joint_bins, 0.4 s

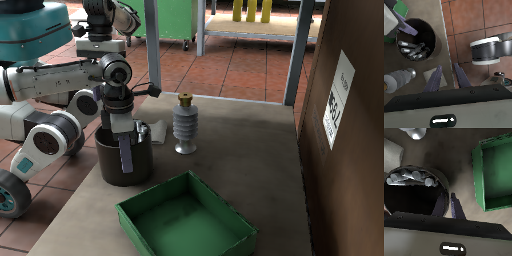R joints 40 43 -52 92 57 -90 9, 461 -278 74, -1 0 -100, 45 -89 -1, 18. L joints 48 -1 -68 101 49 -104 172, 330 -104 169, 1 -18 -98, -100 3 -2, 40. Torso joints 12. Camera 755 -867 580, -17 83 -53, 98 21 1

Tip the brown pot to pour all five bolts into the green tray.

126 126 127 124 126 132 126 1 128 128 128 128 128 128 128 79 128
